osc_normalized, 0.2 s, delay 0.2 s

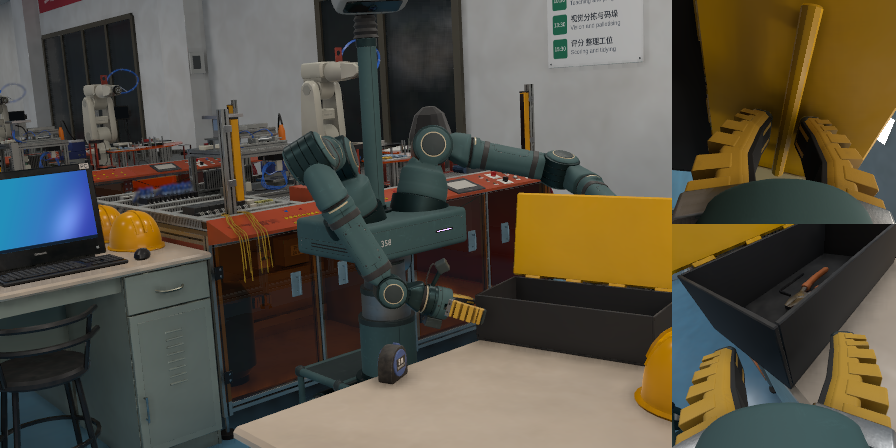R 542 -188 68, 52 79 -31, 84 -55 0, 67. L 654 112 191, 20 -98 1, 0 1 100, 24. Camera 1752 -1506 580, -78 61 -17, 62 78 -7

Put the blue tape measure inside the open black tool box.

[0.017, -0.247, 0.062, -0.262, 0.026, 0.157, -0.48, -0.056, 0.096, 0.094, 0.105, 0.024, 0.003, 0.51]
